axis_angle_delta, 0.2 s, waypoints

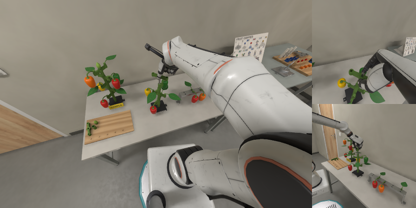R 572 67 371, 17 30 -94, 86 -51 0, 11, tips 22 43 176, 22 87 178, 10 64 89, -15 61 80, -31 59 72. Base. Camera 14 150 801, 60 -6 -80, -9 -100 0

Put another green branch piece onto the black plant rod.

position: -0.1 0.0 -3.1; rotation: 0.09 -0.81 -0.58 0.2; gripper: 0.0; thumb: 0.0 1.3 -0.3; index: 0.2 -1.1 -0.3; middle: 0.0 0.0 0.0; ring: 0.0 0.0 -0.1; little: 0.1 -0.1 0.1
